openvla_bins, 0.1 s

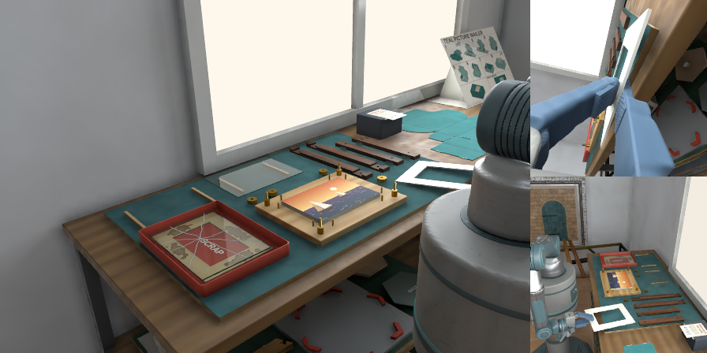R 563 8 1196, -77 -11 62, 14 93 34, 2. Base. Camera 557, -6 -91 -40

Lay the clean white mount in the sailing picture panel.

128 125 126 128 128 128 1 128 128 128
